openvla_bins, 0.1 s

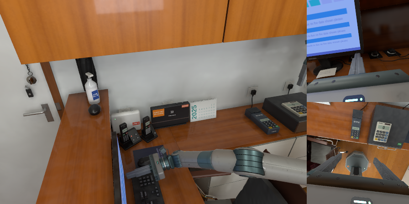R 846 -110 1047, 4 85 52, 97 -15 17, 128. L -119 360 952, -95 29 -7, -22 -51 83, 0. Camera 907, -4 -85 -52

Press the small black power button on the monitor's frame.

128 128 128 128 128 128 255 127 128 128 128 128 128 1
